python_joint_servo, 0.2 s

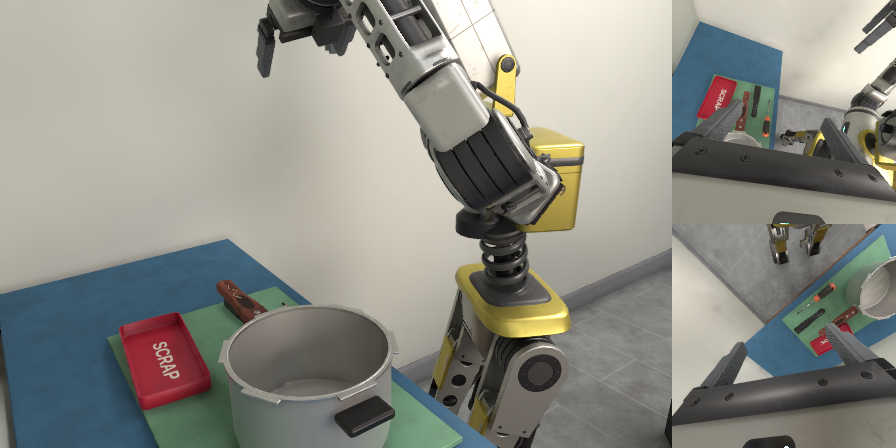R joints 168 25 -123 77 -26 115 -134, 302 -160 559, 0 0 -100, 0 100 0, 110. L joints 124 56 -67 86 -43 94 -5, 370 187 563, 18 -74 -64, -91 -38 18, 110. Torso joints 462. Base. Camera 390 998 611, -7 -93 -35, -100 8 -3
right.servo_j([2.931, 0.442, -2.148, 1.348, -0.460, 2.009, -2.345])
right.gripper.move(0.110)
left.servo_j([2.164, 0.970, -1.162, 1.503, -0.752, 1.646, -0.082])
left.gripper.move(0.110)
torso.move(0.462)
base.move(0.000, 0.000, 0.000)

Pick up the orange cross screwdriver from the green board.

right.servo_j([2.931, 0.439, -2.146, 1.347, -0.458, 2.009, -2.343])
left.servo_j([2.163, 0.972, -1.161, 1.502, -0.751, 1.649, -0.084])
base.move(0.007, 0.000, 0.117)
